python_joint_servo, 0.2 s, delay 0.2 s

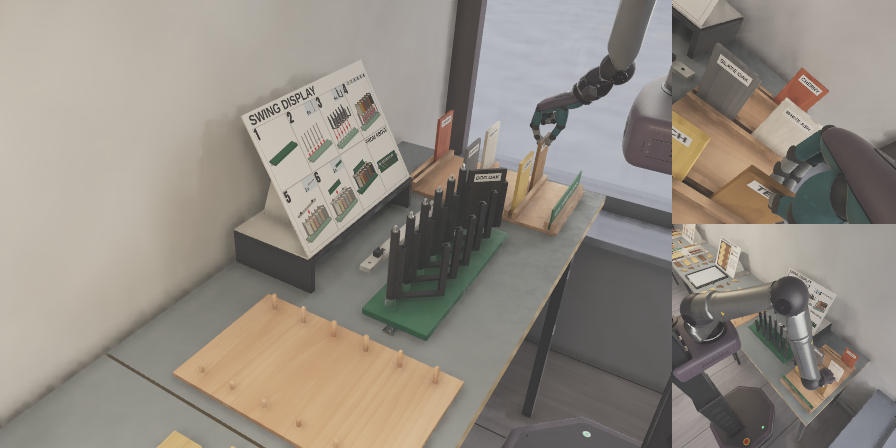R joints 58 68 -5 94 -83 -39 29, 387 -366 137, 5 0 -100, 100 2 5, 2, tips 15 38 124, 24 55 125, 7 55 125, -10 41 57, -21 40 52. Torso joints 955. Base. Camera 31 1121 773, 47 -71 -53, -83 -56 1
arm.servo_j([1.012, 1.187, -0.089, 1.643, -1.449, -0.674, 0.513])
arm.gripper.move(0.002)
arm.move_thumb(0.015, 0.038, 0.124)
arm.move_index(0.024, 0.055, 0.125)
arm.move_middle(0.007, 0.055, 0.125)
arm.move_ring(-0.010, 0.041, 0.057)
arm.move_little(-0.021, 0.040, 0.052)
torso.move(0.955)
base.move(0.000, 0.000, 0.000)

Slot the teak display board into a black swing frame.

arm.servo_j([0.989, 0.996, -0.109, 1.754, -1.551, -0.678, 0.644])
arm.gripper.move(0.000)
arm.move_thumb(0.018, 0.062, 0.114)
arm.move_index(0.022, 0.044, 0.121)
arm.move_middle(0.006, 0.044, 0.120)
arm.move_ring(-0.010, 0.043, 0.056)
arm.move_little(-0.021, 0.041, 0.051)
